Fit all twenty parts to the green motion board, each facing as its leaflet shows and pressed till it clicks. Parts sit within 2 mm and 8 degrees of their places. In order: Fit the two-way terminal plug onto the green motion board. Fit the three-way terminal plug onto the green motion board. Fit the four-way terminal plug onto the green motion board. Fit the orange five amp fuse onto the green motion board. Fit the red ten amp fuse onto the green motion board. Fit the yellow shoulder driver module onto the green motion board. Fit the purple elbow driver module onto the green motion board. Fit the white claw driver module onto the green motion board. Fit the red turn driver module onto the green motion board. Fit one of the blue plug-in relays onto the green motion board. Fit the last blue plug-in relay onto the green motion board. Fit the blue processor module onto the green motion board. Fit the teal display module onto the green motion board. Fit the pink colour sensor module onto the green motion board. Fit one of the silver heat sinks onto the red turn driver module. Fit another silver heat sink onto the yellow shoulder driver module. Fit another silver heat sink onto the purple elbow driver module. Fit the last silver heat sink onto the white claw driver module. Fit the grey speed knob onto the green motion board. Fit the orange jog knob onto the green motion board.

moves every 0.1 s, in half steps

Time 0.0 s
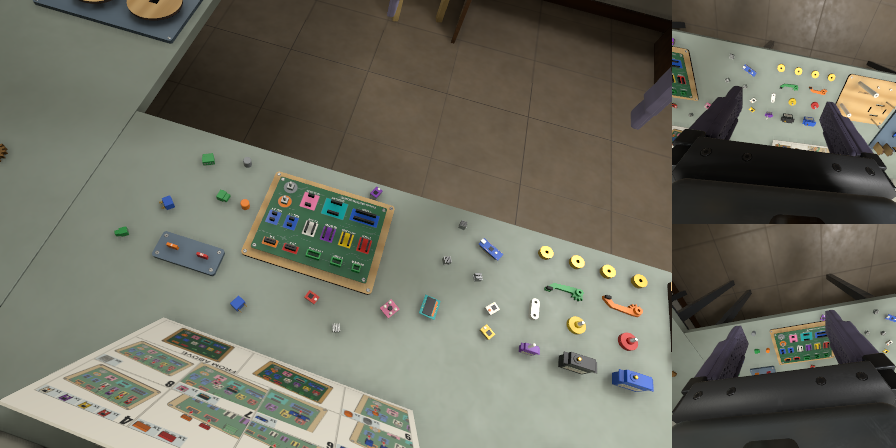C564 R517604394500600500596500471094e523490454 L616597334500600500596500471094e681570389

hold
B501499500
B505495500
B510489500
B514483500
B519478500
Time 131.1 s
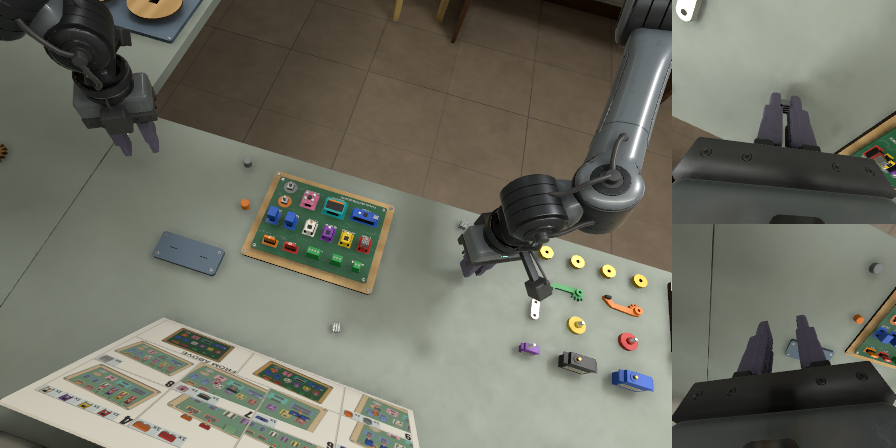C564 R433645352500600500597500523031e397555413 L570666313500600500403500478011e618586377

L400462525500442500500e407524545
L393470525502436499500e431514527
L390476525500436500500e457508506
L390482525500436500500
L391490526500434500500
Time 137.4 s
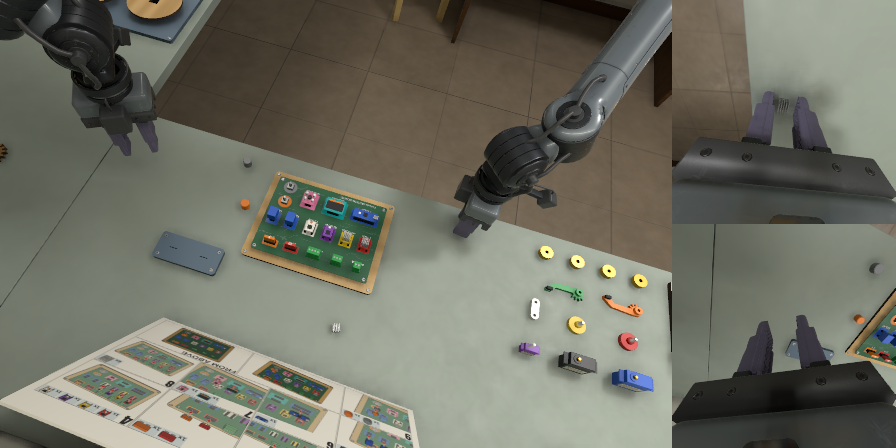C564 R433645352500600500597500523031e397555413 L575674337500600499460499408026e630576393

hold
hold
hold
hold
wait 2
L497498500
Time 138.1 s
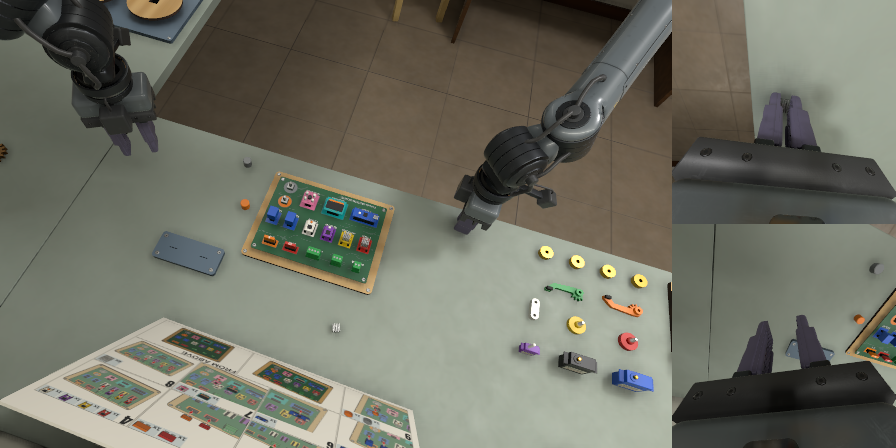C564 R433645352500600500597500523031e397555413 L575674337500600499460499408011e630576393

L489484498500508500500
L475468496500518500500
L450456492502532499500
L424452490502548499500
L405452487500558500500
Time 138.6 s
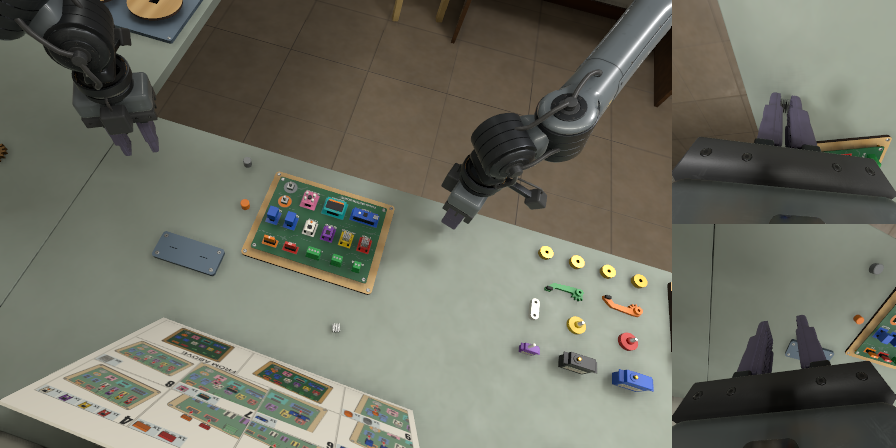C564 R433645352500600500597500523031e397555413 L564665336500600499439500421011e626579390

L401454485500564500500
L399460486502566499500
L396466486502566499500
L395472484500566500500
L396478486500566500500
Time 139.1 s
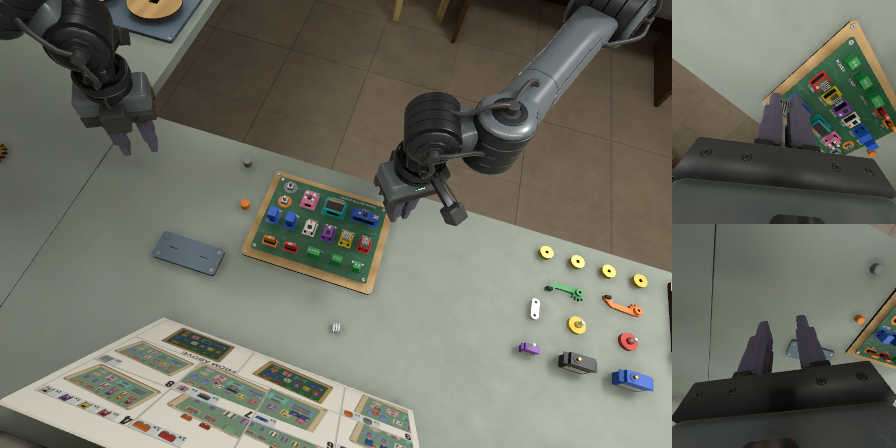C564 R433645352500600500597500523031e397555413 L536655332500600499404500472011e602590383

L397492487502566499500
L400508488501562502500
L417528488501552502500
L444544491501538502500
L472548495501520502500
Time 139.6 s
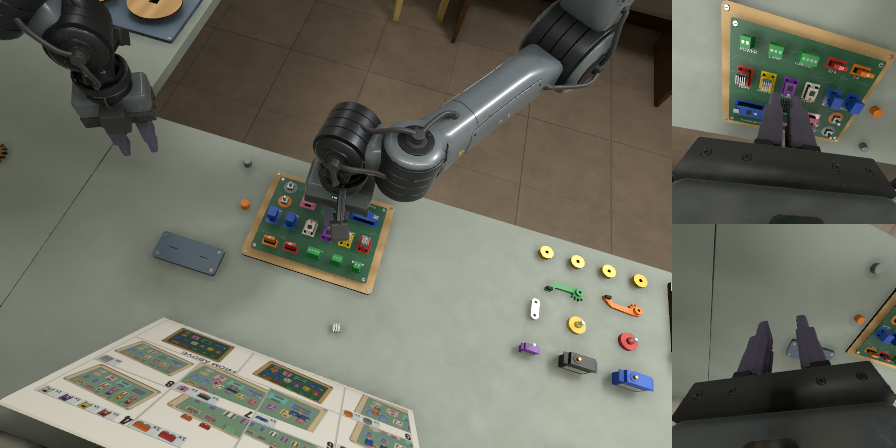C564 R433645352500600500597500523031e397555413 L512659328500600500403500526011e585593363

L492540499500506500500
L501524502
hold
hold
hold
